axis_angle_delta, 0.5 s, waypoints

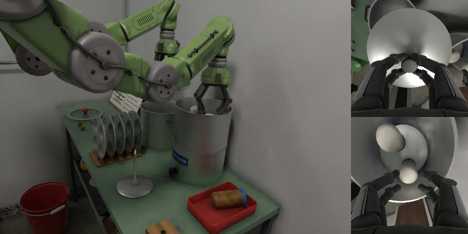R 632 -43 1058, 0 0 -100, 85 -53 0, 40, tips 19 -28 145, 18 29 146, -18 27 146, -18 -29 146. L 595 211 1123, 0 -1 -100, 41 -91 1, 6, tips 19 10 145, 18 -12 145, -18 -13 145, -18 13 145. Base. Camera 96 -605 1319, 53 77 -36, 83 -55 6

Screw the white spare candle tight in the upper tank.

right position: -3.1 -6.7 3.7; rotation: -0.25 -0.12 0.96 2.7; gripper: 4.2; thumb: -0.1 -0.2 0.1; index: 0.0 0.1 0.0; middle: 0.0 0.2 0.1; ring: 0.0 -0.1 0.1
left position: 2.3 -11.9 0.6; rotation: 0.05 0.00 -1.00 13.0; gripper: 0.0; thumb: -0.4 -2.4 -1.4; index: 1.1 3.5 -2.3; middle: 1.0 3.8 -2.7; ring: 1.1 -3.7 -2.5
